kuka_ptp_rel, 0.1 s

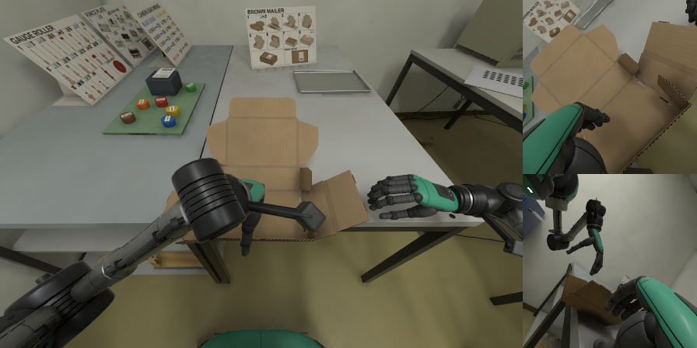R joints 6 52 7 92 134 -84 -89, 428 -280 790, 10 70 -71, 12 70 71, 40, tips 15 19 124, 21 74 125, 4 75 125, -13 75 122, -27 77 109. L joints 45 21 -50 138 19 -115 52, 380 17 824, -10 1 -100, -98 19 10, 96, tips 15 12 123, 20 -103 125, 4 -106 125, -13 -107 122, -28 -104 102. Torso joints 151. Base. Head 0 34. Camera 195 0 1186, 66 0 -75, 0 -100 0

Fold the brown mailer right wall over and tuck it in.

R: PTP_REL {A1 -0.07, A2 -0.41, A3 -0.35, A4 0.85, A5 -0.48, A6 0.80, A7 0.27}
R: GRIP(40.2)
L: PTP_REL {A1 -2.48, A2 2.04, A3 -1.76, A4 0.11, A5 -2.13, A6 3.23, A7 0.51}
